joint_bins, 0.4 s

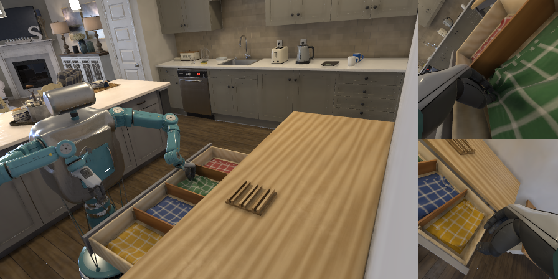R joints 117 53 -92 121 77 -84 69, 486 -199 1003, -15 0 -99, 99 1 -15, 35, tips 15 22 124, 21 72 125, 4 72 125. L joints 79 47 -94 97 52 -104 143, 478 355 755, -6 0 -100, 1 -100 0, 0, tips 15 -42 123, 21 -56 124, 4 -47 124. Torso joints 235. Base. Camera 1412 -599 1616, -56 71 -43, 81 58 -11

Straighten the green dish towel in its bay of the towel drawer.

128 128 128 128 128 128 128 93 128 128 128 128 128 128 128 128 128 128 126 129 128 129 126 129 0 128 128 128 128 128 128 128 128 128 128 128 128 128
